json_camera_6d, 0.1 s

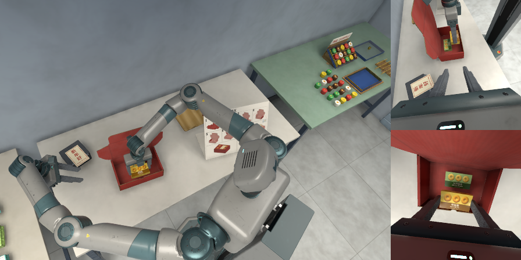R -299 210 1441, -12 55 83, 90 -28 32, 95. L -543 208 1251, 46 26 85, 40 79 -46, 46. Base. Camera 1438, 12 -55 -83
{"right": {"position": [-0.299, 0.210, 1.441], "rotation": [-0.408, -0.789, 0.460, 0.905, -0.281, 0.321], "gripper": 0.095}, "left": {"position": [-0.543, 0.208, 1.251], "rotation": [0.792, -0.552, -0.260, 0.398, 0.791, -0.465], "gripper": 0.046}, "base": [0.000, 0.000, 0.000]}

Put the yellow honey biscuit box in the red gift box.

{"right": {"position": [-0.306, 0.237, 1.483], "rotation": [-0.408, -0.789, 0.459, 0.904, -0.281, 0.321], "gripper": 0.094}, "left": {"position": [-0.543, 0.208, 1.251], "rotation": [0.792, -0.552, -0.259, 0.398, 0.790, -0.466], "gripper": 0.046}, "base": [0.000, 0.000, 0.000]}
